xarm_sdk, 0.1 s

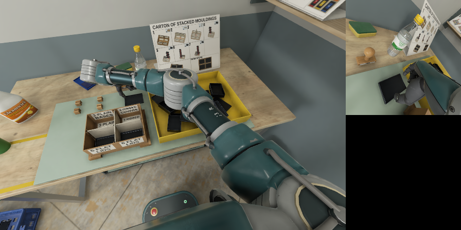R 648 68 82, 0 -5 -100, 60 -80 4, 38, tips 15 10 124, 15 83 126, 6 44 74, -10 40 66, -21 39 60. Base. Camera 124 -19 576, 54 -15 -83, -26 -97 0
arm.set_servo_cartesian([647.6, 67.7, 81.8, 177.7, 1.4, 37.0])
arm.set_gripper_position(340)
arm.move_thumb(15.0, 10.1, 124.5)
arm.move_index(14.8, 83.4, 125.6)
arm.move_middle(6.1, 43.7, 74.4)
arm.move_ring(-9.7, 40.4, 66.0)
arm.move_little(-21.4, 39.5, 59.7)
base.move(0.0, 0.0, 0.0)

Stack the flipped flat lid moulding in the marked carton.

arm.set_servo_cartesian([647.2, 61.3, 81.1, 179.1, 0.0, 27.5])
arm.set_gripper_position(342)
arm.move_thumb(15.3, 10.7, 124.6)
arm.move_index(15.2, 84.1, 125.3)
arm.move_middle(6.3, 43.7, 75.0)
arm.move_ring(-9.8, 40.7, 65.9)
arm.move_little(-21.1, 39.7, 59.4)
